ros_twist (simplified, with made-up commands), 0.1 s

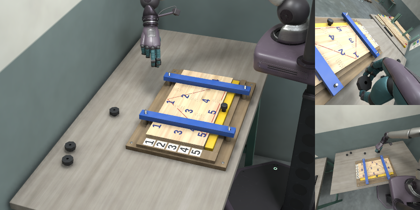R 513 233 135, 1 0 -100, -52 86 0, 29, tips 15 25 124, 24 70 125, 5 67 125, -10 42 56, -22 42 51. Base. Camera -345 1691 1148, 41 -70 -59, -87 -49 -2

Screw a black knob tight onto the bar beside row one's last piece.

twist: {linear: {x: -0.067, y: -0.089, z: -0.034}, angular: {x: -0.01, y: -0.02, z: 0.27}}
gripper: {position: 0.014}
thumb: {thumb_x: 0.000, thumb_y: 0.000, thumb_z: 0.000}
index: {index_x: 0.000, index_y: 0.000, index_z: 0.000}
middle: {middle_x: 0.000, middle_y: 0.000, middle_z: 0.000}
ring: {ring_x: 0.003, ring_y: 0.017, ring_z: -0.008}
little: {little_x: 0.000, little_y: 0.000, little_z: 0.000}
cmd_vel: {linear: {x: 0.000, y: 0.000}, angular: {z: 0.00}}
